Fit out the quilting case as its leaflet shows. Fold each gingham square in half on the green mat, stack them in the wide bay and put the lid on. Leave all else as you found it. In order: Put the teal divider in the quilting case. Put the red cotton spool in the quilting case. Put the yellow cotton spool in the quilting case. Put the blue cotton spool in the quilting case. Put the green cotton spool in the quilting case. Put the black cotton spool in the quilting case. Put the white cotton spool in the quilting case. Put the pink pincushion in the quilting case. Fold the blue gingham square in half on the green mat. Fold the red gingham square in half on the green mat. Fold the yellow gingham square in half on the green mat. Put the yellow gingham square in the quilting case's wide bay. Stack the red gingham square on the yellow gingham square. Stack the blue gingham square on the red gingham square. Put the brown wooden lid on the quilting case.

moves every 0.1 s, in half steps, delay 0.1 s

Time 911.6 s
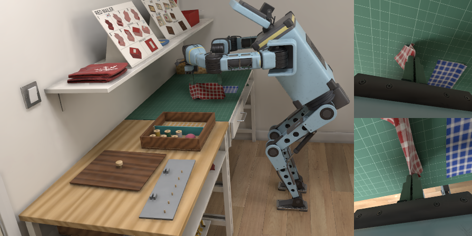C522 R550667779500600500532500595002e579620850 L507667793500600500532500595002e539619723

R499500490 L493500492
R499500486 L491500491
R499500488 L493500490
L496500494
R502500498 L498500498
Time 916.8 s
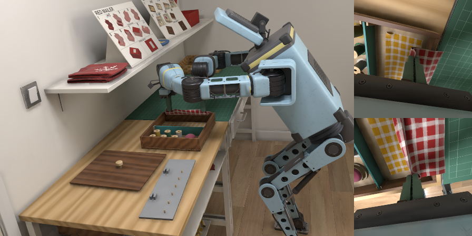C522 R516667672499600500532500595002e545620743 L473667687500600500532500595002e505619618

hold
hold
R500500500 L500500500
R500502500 L500502500
R498508496 L496508496
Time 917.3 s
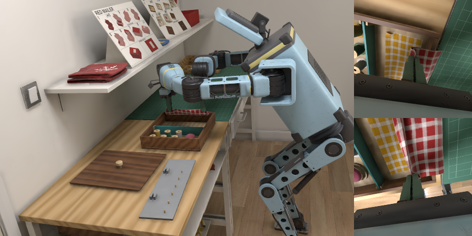C522 R516667673499600500532500595002e545620744 L473667687500600500532500595002e505619618

R495516492 L493516493
R495520492 L493520493500498500500
R493522491 L493522491
R491530487 L489530487
R489538483 L486540481
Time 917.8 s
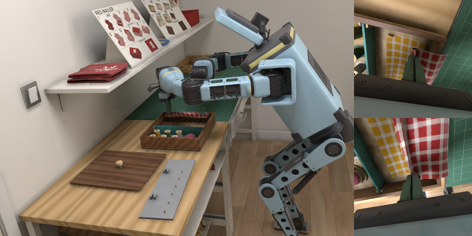C522 R515672671500600500532500595002e545623742 L471672685500600500532500595002e505621616

R488538481 L488540477
R492534479 L490532479
R494528478 L492528479
R494524478 L492524477
R492520479 L492520477
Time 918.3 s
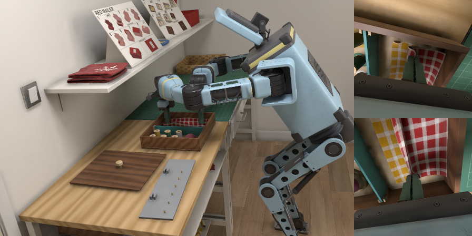C522 R512681665500600500532500595002e545628736 L469681679500600500532500595002e505626612

R492516479 L492516477
R492512479 L492512477
R494510478 L492510479
R494506480 L492506479
R495504484 L492504481
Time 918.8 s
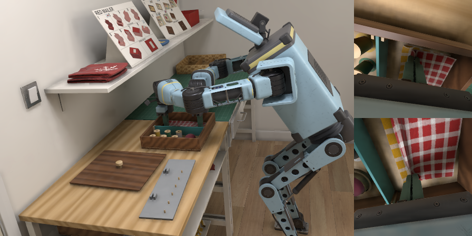C522 R510685659499600500532500595002e545630729 L467685673500600500532500595002e505628607

R497504490
hold
hold
L500500500
hold
R498496496 L498494496
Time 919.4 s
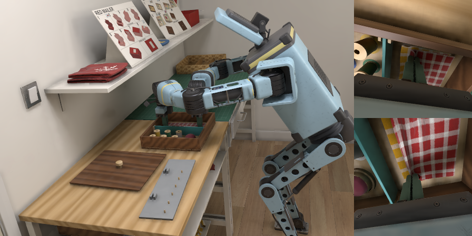C522 R510685658499600500532500595002e545630726 L466685671500600500532500595002e505628605

R497490492 L498490494
L498492494
Re504522498
R500500500500500498510e506532496 L498498500500500500510
R498500498500500498508e503520492 L498498498500500500508
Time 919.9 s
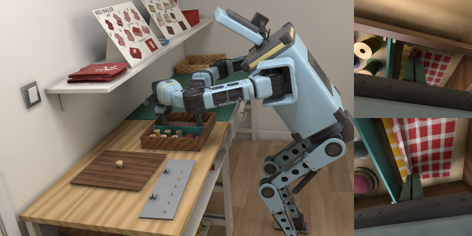C522 R509684657499600500532500595002e545631725 L466684670500600500532500595002e505627604

R498498494500500500512 L498498494500500500515
L499498492
L499498492
hold
L498500498
